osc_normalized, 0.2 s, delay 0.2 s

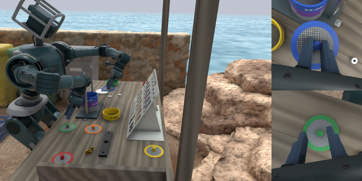R 236 -213 79, -42 -25 -87, -52 86 0, 35. L 413 68 153, -48 -14 -86, -29 96 0, 15. Base. Camera 645 -1167 613, -4 93 -37, 100 5 2

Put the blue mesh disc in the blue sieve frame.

[0.000, 0.000, 0.000, 0.000, 0.000, 0.000, 0.36, -0.257, -0.122, 0.012, 0.002, -0.005, -0.129, 0.99, 0.000, 0.000, 0.000]
